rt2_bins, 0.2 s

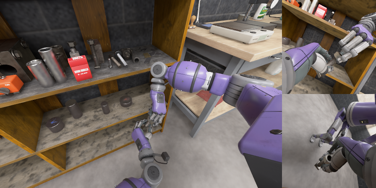R 449 -286 631, 18 31 -93, -93 36 -6, 33, tips 15 14 125, 15 80 126, 7 44 74, -10 40 66. L 460 -267 585, 48 -81 -33, -86 -37 -35, 12, tips 15 -32 124, 24 -59 125, 6 -59 125, -10 -43 56. Head -36 42. Camera 216 -50 1082, 60 -44 -67, -59 -81 0

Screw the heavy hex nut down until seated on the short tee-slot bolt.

0 129 128 128 109 105 208 168 128 128 128 128 128 128 128 128 128 128 128 128 128 128 128 128 128 128 255 128 128 128 128 128 128 128 128 128 128 128 128 128 128
